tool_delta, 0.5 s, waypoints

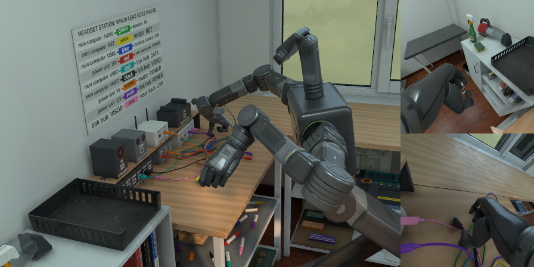R 34 885 2129, -11 98 15, 80 0 60, 30, tips 16 16 107, 16 77 108, 7 43 74, -10 41 66, -22 40 59. L -13 639 1180, -34 91 23, 57 0 82, 7, tips 17 -31 107, 18 -62 108, 6 -43 74, -10 -40 66, -22 -39 60. Base. Camera 907, -2 38 92, 100 6 0

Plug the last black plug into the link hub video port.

R497498477499501507499t500500499i500500500m500500500r500500500l500500500 L500500500500500500499t500500500i500500500m500500500r500500500l500500500 B500500500
